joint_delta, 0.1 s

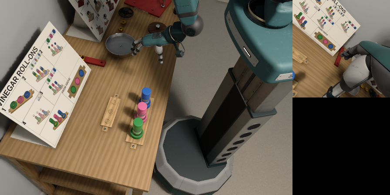R joints 28 63 143 -70 0, 365 -143 228, 11 -6 -99, 88 -46 12, 96, tips 15 -12 123, 24 103 125, 7 106 126. Torso joints 971. Base. Camera 577 514 987, -18 -52 -84, -97 22 8

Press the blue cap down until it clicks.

done
